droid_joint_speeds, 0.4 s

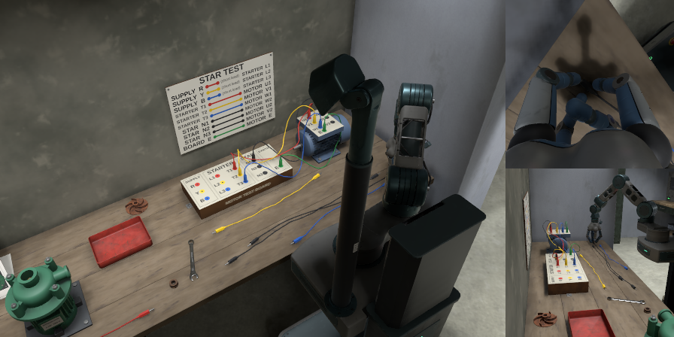R joints 85 -42 42 101 4 34 -136, 363 -468 784, 0 -7 -100, -1 100 -7, 0, tips 0 -35 158, 20 0 157, 0 -24 98, -20 0 158. Torso joints 571. Base. Camera -532 624 2006, 67 -32 -67, -49 -87 -7

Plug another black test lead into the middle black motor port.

[-0.01, 0.01, 0.05, -0.02, 0.00, -0.03, 0.00, 1.00, 0.000, 0.000, 0.000, 0.000, 0.000, 0.000, 0.000, 0.000, 0.000, 0.000, 0.000, 0.000, 0.000, 0.000, 0.000, 0.000]
